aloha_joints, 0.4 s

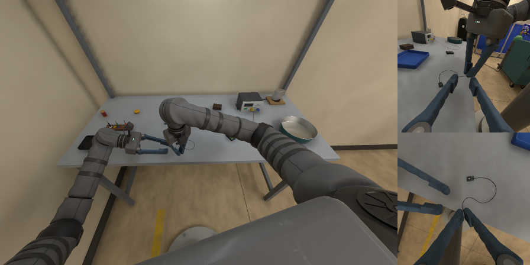R joints 59 20 -63 110 116 -140 -69, 460 -31 58, 7 4 -100, 33 -94 -2, 1. L joints 30 21 -23 84 -111 107 -108, 495 28 70, -23 -93 -27, -97 24 0, 30. Camera 96 -21 576, 65 -18 -74, -27 -96 0
[0.526, 0.361, -0.410, 1.467, -1.942, 1.868, -1.886, 0.24, 1.024, 0.353, -1.106, 1.918, 2.023, -2.442, -1.198, 0.01]

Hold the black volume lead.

[0.527, 0.274, -0.450, 1.446, -1.967, 1.814, -1.869, 0.24, 0.902, 0.478, -0.930, 2.013, 2.027, -2.450, -1.991, 0.00]
